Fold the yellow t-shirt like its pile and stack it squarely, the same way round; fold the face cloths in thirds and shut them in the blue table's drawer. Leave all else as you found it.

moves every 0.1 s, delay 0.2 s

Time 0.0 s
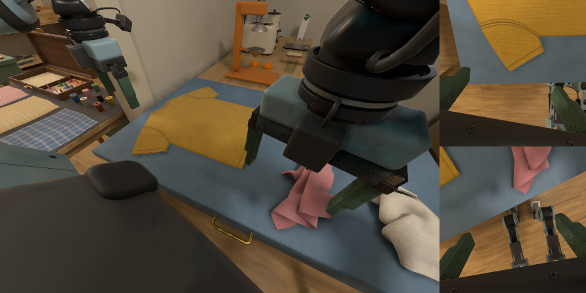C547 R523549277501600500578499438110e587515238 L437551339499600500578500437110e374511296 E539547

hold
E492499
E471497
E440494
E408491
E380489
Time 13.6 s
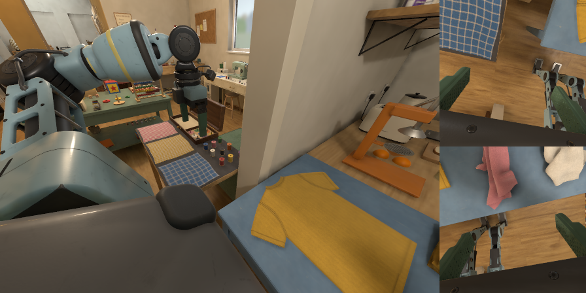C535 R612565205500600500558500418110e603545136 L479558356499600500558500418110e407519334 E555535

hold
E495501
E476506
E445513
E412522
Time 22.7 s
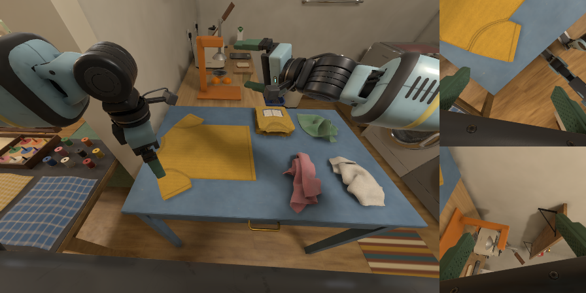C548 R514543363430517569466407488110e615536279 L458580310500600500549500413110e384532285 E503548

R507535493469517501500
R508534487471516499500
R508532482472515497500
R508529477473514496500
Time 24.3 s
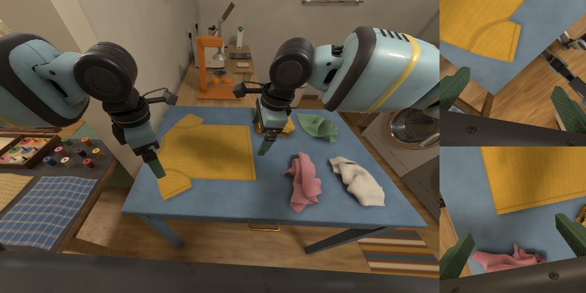C548 R528581330493599511500489599110e601527287 L458580310500600500549500413110e384532285 E503548

R503500491495501497500
R502500495497501498500
R500500497
R500500499
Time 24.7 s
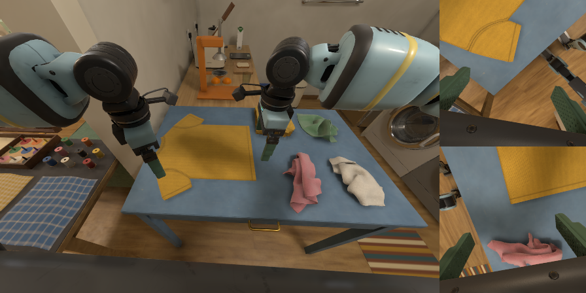C548 R529580325499600502504498600110e599526288 L458580310500600500549500413110e384532285 E503548

hold
hold
R500502500e500508502 L500502500e500506501
R500510500499500500500e501528505 L500509500e501523505
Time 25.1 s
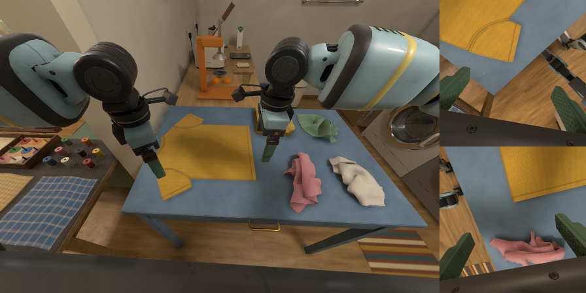C548 R530580324500600500505500600110e599526288 L458580310500600500549500413110e384532285 E503548

R500519500e501545508 L500518500499500500500e502539508
R501525501499500500500e501551508 L500524500e502545509
R500526501e500552508 L500526500e503546508
R500523500e499546506 L500524500e503542507
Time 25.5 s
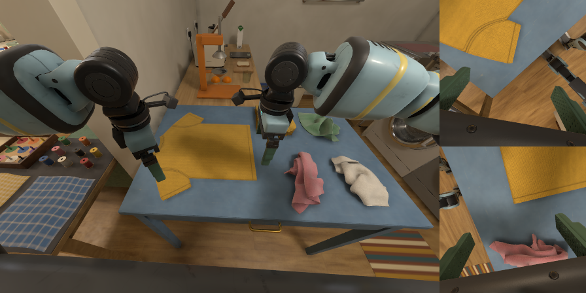C548 R529582322500600499505501600110e599533288 L458582308500600499549499413110e384537285 E503548

R500520499e498539505 L500521500e503536506
R500519500e498536505 L500519500e503533505
R500521500e497536504 L500520500e504534505
R500518500e497533504 L500518500500500501500e504531505
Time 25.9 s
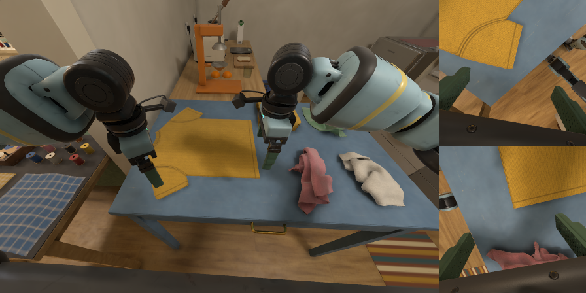C548 R529581318500600499505501600110e599542287 L457581304500600499549499413110e385544284 E503548

R500516500501500500500e496532504 L500517501e504530505
R500513500e495532504 L500513500501500500500e505529505
R500507500e494524503 L500507500e504522504
R500501500e496511502 L500501500e503510502
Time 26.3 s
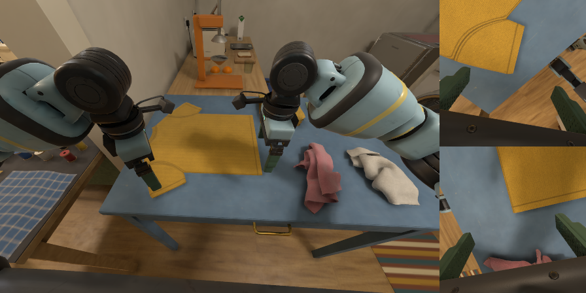C548 R529580315499600500505500600110e597548286 L457580301500600499549499413110e387549284 E503548

hold
R500501500500500499500
hold
R500501500500500500478 L500502500500500500478
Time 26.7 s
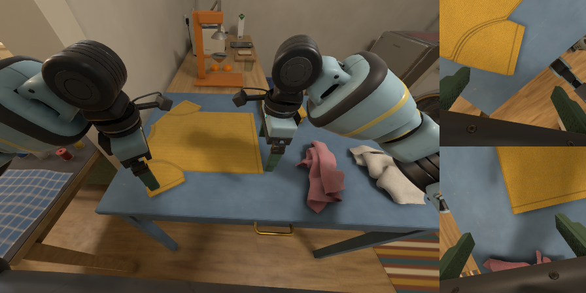C548 R529578315499600500505500600110e596552286 L457578301500600500549500413110e388552284 E503548

R500510502e504499498 L499510501e496499497
R500522505500500500460e507495497 L498522503500500500463e491496494
R500529506500500500473e508493497 L498529505e489493493
R501531506500500500465e506497497 L498531505500500500469e491497494
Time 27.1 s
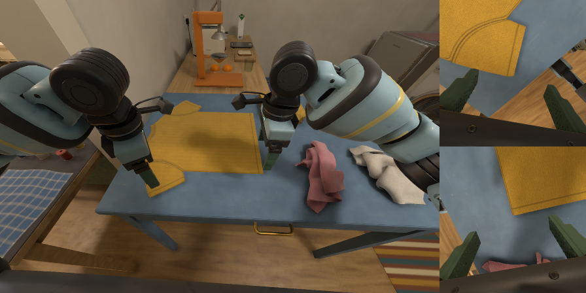C548 R529581316500600500505500600086e596552286 L457581301500600500549500413082e387552284 E503548

R501531507e503505498 L498530505e495505495
R501530507 L498530505
R500524504 L499524504
R500516501 L499516501
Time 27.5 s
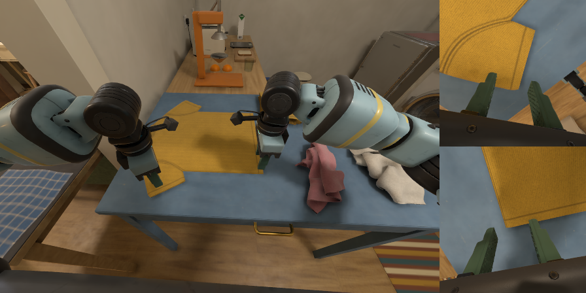C548 R529595318500600500505500600044e599551285 L456595303500600500549500413044e383552281 E503548

R500511500 L500511500
R500511500 L500511500
R500511500 L500511500
R500510500 L500510500
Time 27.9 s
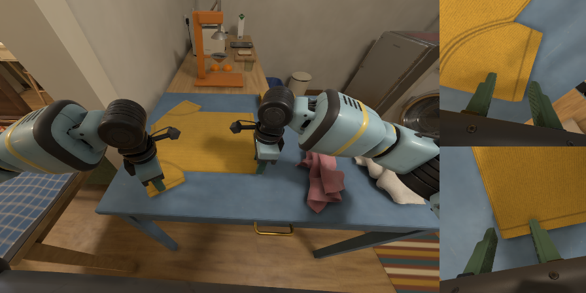C548 R530602319500600500505500600044e599555285 L456602304500600500549500413044e383556280 E503548

R500507500 L500507500
hold
hold
R500503500 L500502501
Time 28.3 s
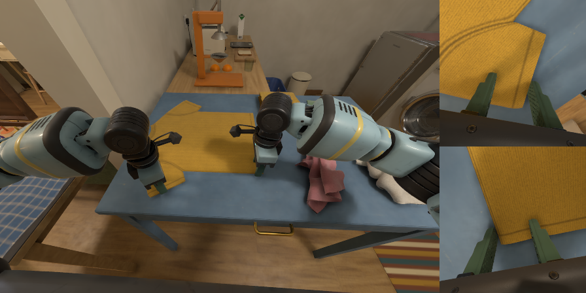C548 R529605319500600500505500600044e599557284 L456605304500600500549500413044e383558280 E503548

L500503501
L500503500
hold
hold
